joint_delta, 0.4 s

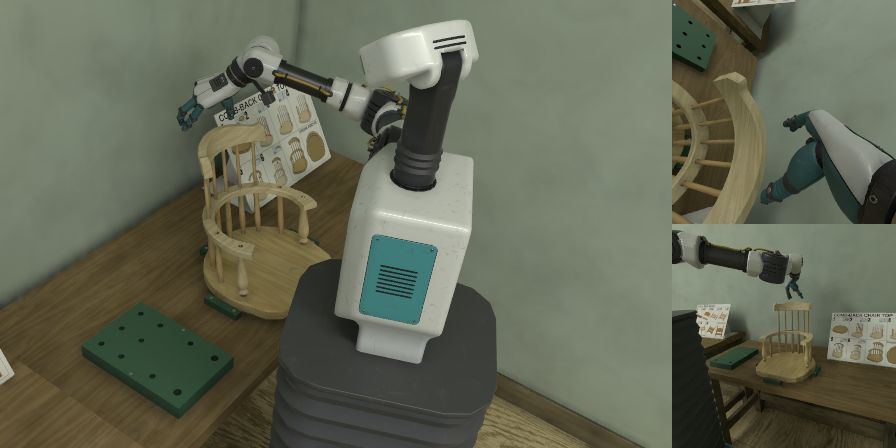R joints 12 73 92 80 -61 -46, 482 -571 385, 24 -33 -91, 78 63 -2, 96, tips 15 -12 123, 24 105 124, 6 106 125, -10 40 66, -21 39 59. Torso joints 436. Base. Camera 20 885 1244, 7 -80 -60, -98 -17 12

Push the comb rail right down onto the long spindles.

R552506414681403244500t500500501i500501499m500499501r500500499l500500500 B500500500
